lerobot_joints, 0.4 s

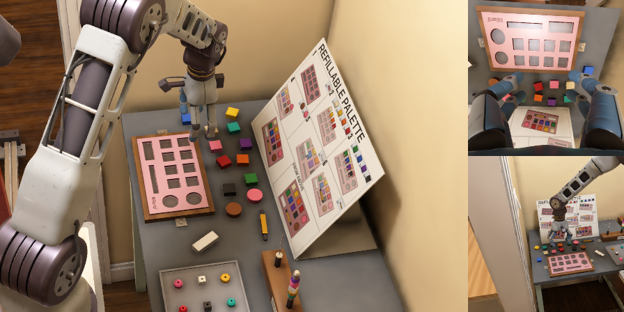R joints -51 37 99 2 45 -44, 633 448 133, -3 0 -100, -6 100 0, 70, tips 18 -43 147, 18 43 147, -18 43 147, -18 -43 147. Torso joints 416. Base. Camera 373 -773 1401, 19 65 -74, 98 -21 6
{"j1.pos": -51.1, "j2.pos": 37.1, "j3.pos": 99.3, "j4.pos": 2.2, "j5.pos": 44.8, "j6.pos": -44.2, "grip.pos": 56, "thumb_x.pos": 18.4, "thumb_y.pos": -42.9, "thumb_z.pos": 146.9, "index_x.pos": 18.4, "index_y.pos": 43.4, "index_z.pos": 146.9, "middle_x.pos": -18.4, "middle_y.pos": 43.4, "middle_z.pos": 146.9, "ring_x.pos": -18.4, "ring_y.pos": -43.4, "ring_z.pos": 146.9, "t1.pos": 415.8, "forward.pos": 0.0, "left.pos": 0.0, "turn_left.pos": 0.0}

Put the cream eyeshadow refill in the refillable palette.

{"j1.pos": -49.9, "j2.pos": 49.4, "j3.pos": 81.2, "j4.pos": 8.5, "j5.pos": 57.2, "j6.pos": -50.7, "grip.pos": 29, "thumb_x.pos": 18.4, "thumb_y.pos": -25.3, "thumb_z.pos": 146.9, "index_x.pos": 18.4, "index_y.pos": 24.7, "index_z.pos": 146.9, "middle_x.pos": -18.4, "middle_y.pos": 24.7, "middle_z.pos": 146.9, "ring_x.pos": -18.4, "ring_y.pos": -24.7, "ring_z.pos": 146.9, "t1.pos": 415.8, "forward.pos": 0.0, "left.pos": -0.1, "turn_left.pos": 0.0}
